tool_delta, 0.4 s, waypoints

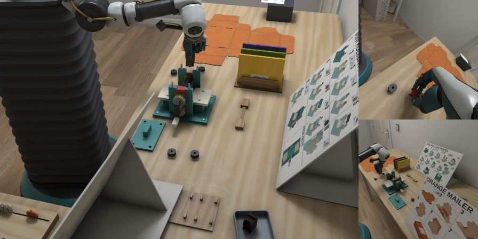R 29 668 1203, 0 100 0, 6 0 100, 15, tips 15 32 124, 23 61 125, 6 61 125, -10 40 61, -21 39 54. Base. Camera 720, -1 61 79, 100 1 0

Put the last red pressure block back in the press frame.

R497426434500500511486t502514496i499494498m500493497r500501497l500501498 B500500500
